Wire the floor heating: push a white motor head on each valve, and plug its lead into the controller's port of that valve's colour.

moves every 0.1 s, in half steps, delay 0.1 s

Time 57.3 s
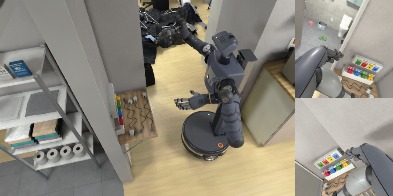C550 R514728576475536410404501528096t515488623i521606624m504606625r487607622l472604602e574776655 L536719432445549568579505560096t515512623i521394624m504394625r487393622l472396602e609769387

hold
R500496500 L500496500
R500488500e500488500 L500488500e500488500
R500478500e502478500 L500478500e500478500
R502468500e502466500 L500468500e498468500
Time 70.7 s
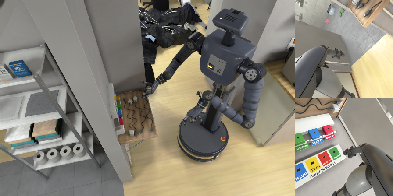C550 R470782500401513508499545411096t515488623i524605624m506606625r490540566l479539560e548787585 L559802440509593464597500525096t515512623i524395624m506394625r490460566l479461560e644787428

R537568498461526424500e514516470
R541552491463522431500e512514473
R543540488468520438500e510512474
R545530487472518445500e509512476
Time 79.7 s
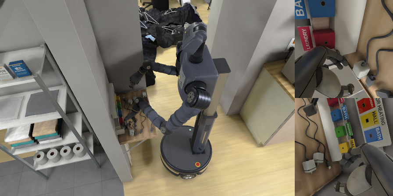C550 R453802535472592526431500427040t515519625i523575625m506575625r490540566l479539560e547793561 L446830448513569428599487505043t515482624i524425625m506424626r490460566l478461560e513786420

L492530503500502498500
L492536503m501497499e495498505
L492540501499502494500
L491544497m504494500
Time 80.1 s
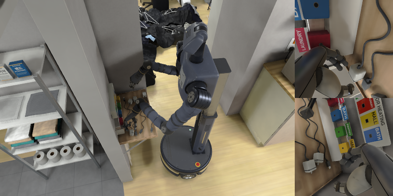C550 R454801535472592526431500427040t515519625i523575625m506575625r490540566l479539560e547793561 L446833449510569428599491505041t515482624i524425625m502428625r490460566l478461560e513786421

L491544494m506492500
L487520494m503493500
Lm503489501
Lm502487501
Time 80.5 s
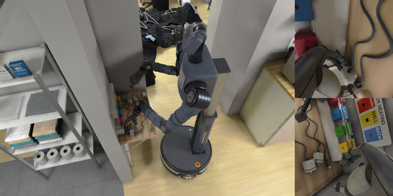C550 R453802535472593526431500427040t515519625i523575625m506575625r490540566l479539560e547793561 L446840449511568428599488503040t515482624i524425625m507430624r490460566l478461560e513787422

Lm501488501
Lm501488500
Lt500496500i500504500m499499501
Lt500495500i500505500m499503500
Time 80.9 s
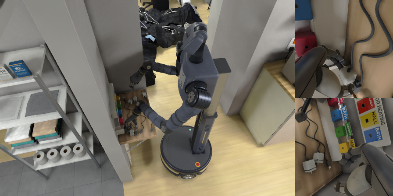C550 R453802535472592526431500427040t515519625i523575625m506575625r490540566l479539560e547793561 L446840449511568428599487503041t515482624i524425625m508427625r490460566l478461560e513787422

Lm499504500
L491504495501498496500t500496500i500505500m499505500
Lt500499500i500505500m499501500
Lt500501500m500498500
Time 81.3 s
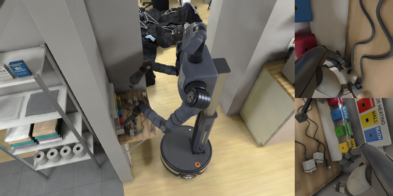C550 R453802535473593526431500427040t515519625i523575625m506575625r490540566l479539560e547793561 L445840449512568428599487503031t515478624i524431625m506435625r490460566l478461560e513786423

Lt500498500i499500500m500501500
R498500500 Lt501487498i499504499m500504499r500500498l501500499
L497500494t502475494i499508498m499509497r500500497l501500497
Lt503470490i499513496m499512495
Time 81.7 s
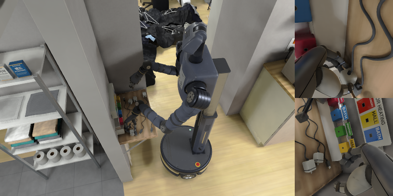C550 R453802535473593526431500427040t515519625i523575625m506575625r490540566l479539560e547793561 L445840449512568428599486503029t515478625i523433625m506436625r490460565l479461559e513786423

Lr500500497l501500497
L498492498500500500500t503471491i499515496m499514495r500500497l501500498
L498484502500504500500m499514494l500500498
L502472510500514500500t502472491r500500497l500500498
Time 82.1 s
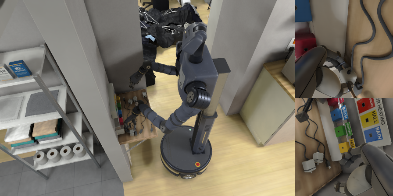C550 R452802535473593526431500427040t515519625i523575625m506575625r490540566l479539560e547793561 L445839449512568428599486503027t515476624i524433625m506436625r490460562l479460556e513786422

L505464519500522500500t502474492i498512496m500512494l500500498
L509462529500530500500t502478494i498510497m500511496r500499497l500499498
L508464535500534500500t502475493i498512497m500512495r500499497l500499498
L509470541500536500500t502479494i499510497m499510496l500499498
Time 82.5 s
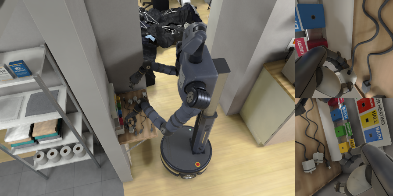C550 R452802535473593526431500427040t515519625i523575625m506575625r490540566l479539560e547793561 L445831454498568427598486484027t515477624i524433625m507436625r490460559l479460553e514787417

L508476543500536500500t502478494m499511495r500499498l500499498
L508478545500536500500t503475493i498512497m499512495
L506480546500536500500t503472491i498513496m499514494r499498499l500499499
L506482546500536500500t503474492i498512496m499513494e490492488
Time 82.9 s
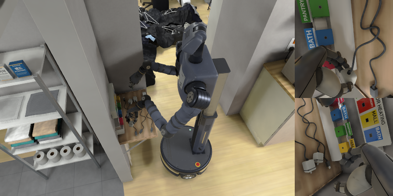C550 R452802535473593526431500427040t515519625i523575625m506575625r490540566l479539560e547793561 L446826464477568430589486457027t515477624i524433625m506436625r490459556l478459551e513786414

L504484546500536500500t502479495i499510497m499510496e488490488
L504486546500536500500e488492490
L502488546500536500500m500510496
L502488546500536500500
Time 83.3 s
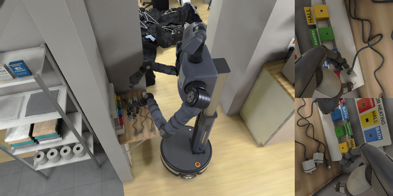C550 R452802535473593526431500427040t515519625i523575625m506575625r490540566l479539560e547793561 L447822474459568439574486434027t515477625i523434625m506436625r490457556l478458551e510784412

L500490547502536502500
L498492547502536502500
L496492545500536500500
L492492546500536500500t502477493
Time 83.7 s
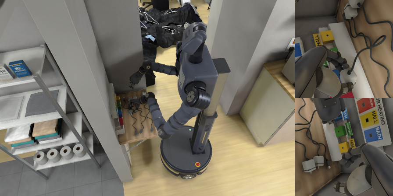C550 R452802535473593526431500427040t515519625i523575625m506575625r490540566l479539560e547793561 L446820485443567453553487417027t515477625i524434625m507436625r490457556l478458551e507782411

L488494545500536500500t503474492i498511497m499512495
L483498542500536500500t503472491i498513496m499513494
L476500537500536500500t503471490i498514496m499514494e466472494
L470502526502532500500e466468492
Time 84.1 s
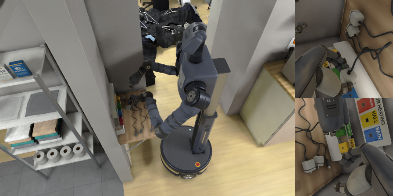C550 R452802535473593526431500427040t515519625i523575625m506575625r490540566l479539560e547793561 L442819496432567470528486405027t515476624i523433625m506436625r490457556l478458551e501777411

L466504516502526500500
L473504507500518500500
L482502501500510500500t502475492i499513496m499513494
Lt502480495i499510497m500510496
